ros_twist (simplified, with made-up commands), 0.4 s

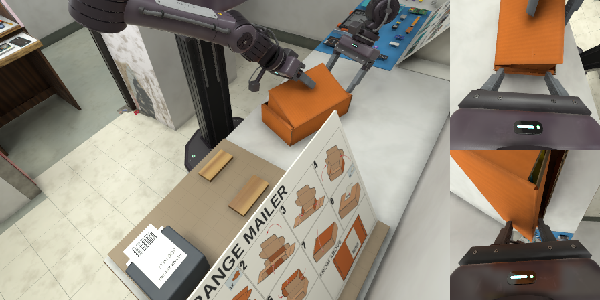R 416 66 110, 25 64 -73, -95 3 -30, 54. L 451 176 78, -1 -54 -84, -100 3 0, 87. Base. Camera 878 -444 627, -58 28 -77, 55 83 -11

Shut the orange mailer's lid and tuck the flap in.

right_twist: {linear: {x: -0.047, y: 0.002, z: -0.023}, angular: {x: 0.00, y: 0.38, z: 0.00}}
right_gripper: {position: 0.066}
left_twist: {linear: {x: 0.001, y: 0.000, z: -0.001}, angular: {x: 0.00, y: 0.00, z: 0.00}}
left_gripper: {position: 0.088}
cmd_vel: {linear: {x: 0.000, y: 0.000}, angular: {z: 0.000}}
